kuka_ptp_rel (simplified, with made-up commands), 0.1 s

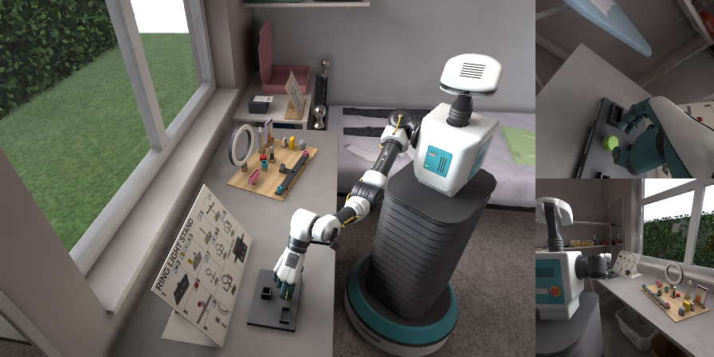R joints 65 -12 51 -1 -71 -19, 741 -85 70, 9 -8 -99, 90 43 5, 26, tips 15 28 124, 23 68 125, 6 69 125, -10 40 66, -21 39 59. Torso joints 261. Base. Camera 1162 351 1002, -49 -60 -63, -75 66 -4

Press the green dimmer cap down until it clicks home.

PTP_REL {A1 0.31, A2 -0.12, A3 -0.73, A4 -1.14, A5 0.06, A6 3.82}
GRIP(34.8)
